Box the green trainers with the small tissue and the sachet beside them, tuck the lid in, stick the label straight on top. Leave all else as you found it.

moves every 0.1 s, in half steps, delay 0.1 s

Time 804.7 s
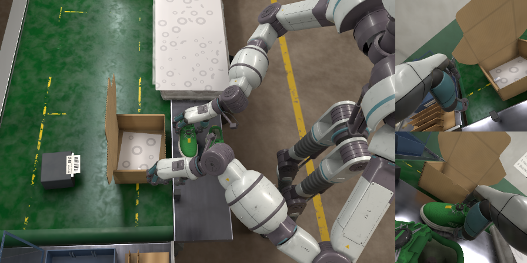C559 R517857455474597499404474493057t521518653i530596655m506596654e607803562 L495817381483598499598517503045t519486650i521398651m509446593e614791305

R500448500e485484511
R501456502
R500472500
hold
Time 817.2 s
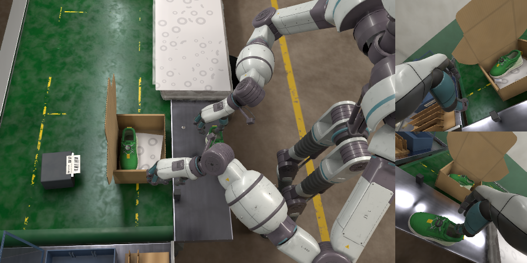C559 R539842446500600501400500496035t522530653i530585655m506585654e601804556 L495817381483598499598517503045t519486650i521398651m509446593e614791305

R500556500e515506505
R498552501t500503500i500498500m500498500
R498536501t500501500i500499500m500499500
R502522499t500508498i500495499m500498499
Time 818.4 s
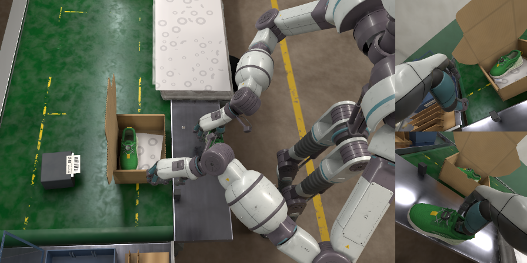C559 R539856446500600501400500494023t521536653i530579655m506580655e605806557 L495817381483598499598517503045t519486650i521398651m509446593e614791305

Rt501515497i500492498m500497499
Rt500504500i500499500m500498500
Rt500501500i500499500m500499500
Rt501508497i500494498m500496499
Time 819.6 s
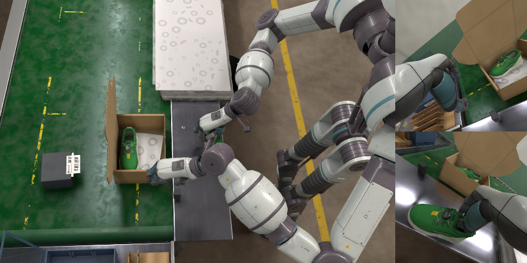C559 R539856446500600501400500494002t522548651i530569653m506572653e605806557 L495817381483598499598517503045t519486650i521398651m509446593e614791305

Rt502515495i500491497m501495498
Rt503524490i500485493m501492496
Rt503522491i500486494
Rt503522491i500486494m500492497
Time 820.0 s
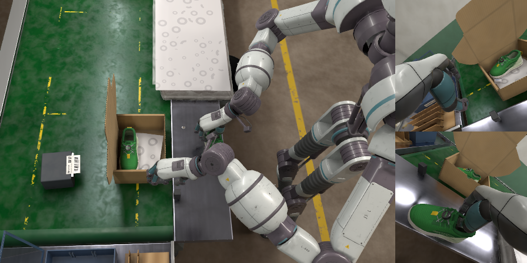C559 R539856446500600501400500494002t522549651i530570653m506572653e605806557 L495817381483598499598517503045t519486650i521398651m509446593e614791305

R500494500
R500484500
R500464500
R500450500
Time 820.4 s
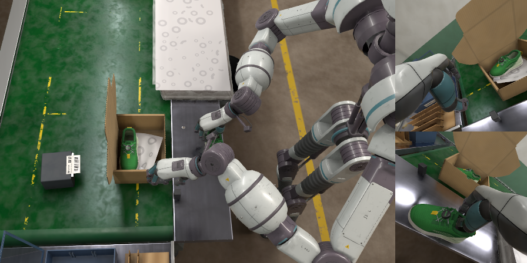C559 R539854446500600501400500494001t522549651i530569653m506572653e605806557 L495817381483598499598517503045t519486650i521398651m509446593e614791305

R502450499
R502464499e485490502
R500480500
R498492501
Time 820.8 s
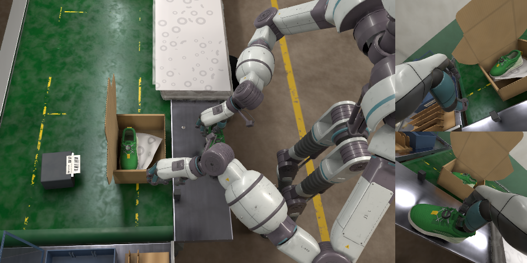C559 R539845446500600500400500494001t522549651i530569653m506572654e602804557 L495817381483598499598517503045t519486650i521398651m509446593e614791305

hold
hold
hold
hold
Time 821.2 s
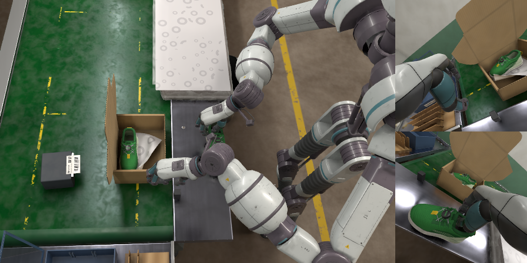C559 R539844447500600501400500494001t522549651i530569653m506572654e602804557 L495817381483598499598517503045t519486650i521398651m509446593e614791305

hold
hold
hold
hold
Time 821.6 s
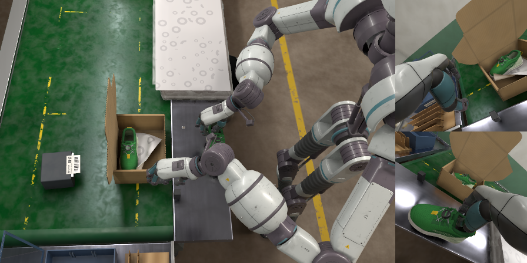C559 R539844446500600501400500494001t522549651i530569653m506572654e602804557 L495817381483598499598517503045t519486650i521398651m509446593e614791305

hold
hold
hold
hold
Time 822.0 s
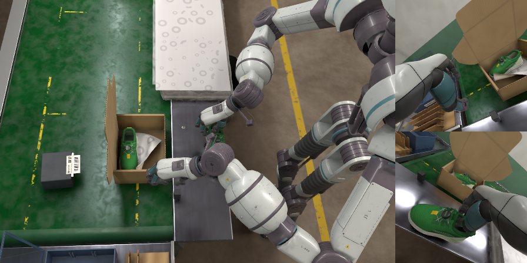C559 R539844446500600501400500494001t522549651i530569653m506572654e602804557 L495817381483598499598517503045t519486650i521398651m509446593e614791305

hold
hold
hold
hold
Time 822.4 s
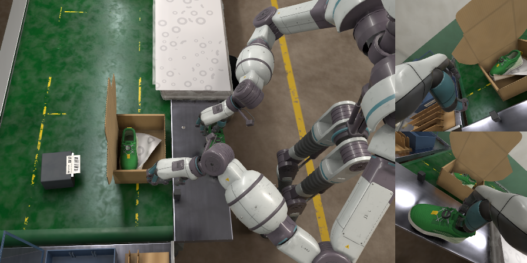C559 R539844446500600501400500494001t522549651i530569653m506572654e602804557 L495817381483598499598517503045t519486650i521398651m509446593e614791305

hold
hold
hold
hold
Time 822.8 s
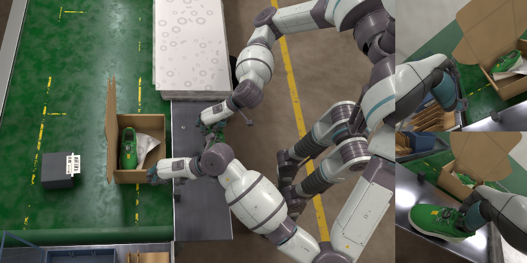C559 R539844446500600501400500494001t522549651i530569653m506572654e602804557 L495817381483598499598517503045t519486650i521398651m509446593e614791305

hold
hold
hold
hold
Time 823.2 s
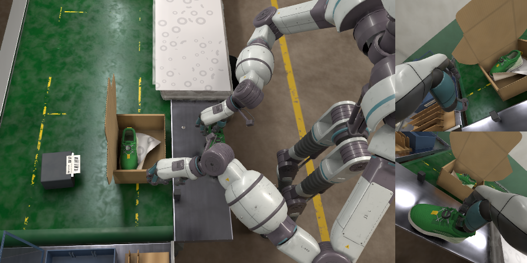C559 R539844446500600501400500494001t522549651i530569653m506572654e602804557 L495817381483598499598517503045t519486650i521398651m509446593e614791305

hold
hold
hold
hold
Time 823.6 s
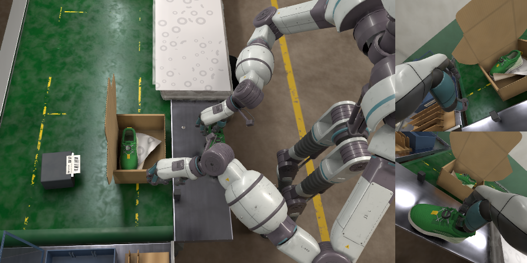C559 R539844446500600501400500494001t522549651i530569653m506572654e602804557 L495817381483598499598517503045t519486650i521398651m509446593e614791305

hold
hold
hold
hold
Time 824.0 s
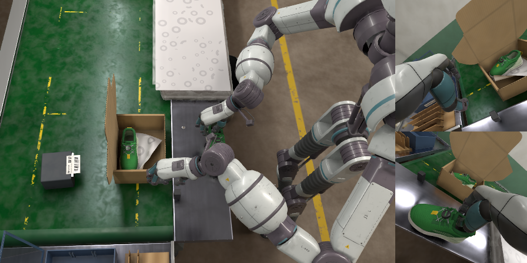C559 R539844446500600501400500494001t522549651i530569653m506572654e602804557 L495817381483598499598517503045t519486650i521398651m509446593e614791305

hold
hold
hold
hold
